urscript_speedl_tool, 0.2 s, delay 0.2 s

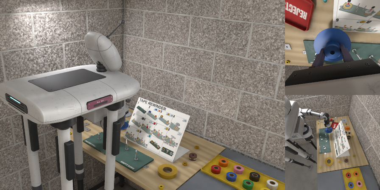R -124 860 1692, 0 100 1, 90 0 -43, 49. Base. Camera 996, 1 36 93, 100 -3 0

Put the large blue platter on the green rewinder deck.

speedl(in_tool([0.000, 0.000, 0.000, 0.00, 0.00, 0.00]), a=5)
rq_move(165)
set_base([-0.119, 0.105, 0.00])
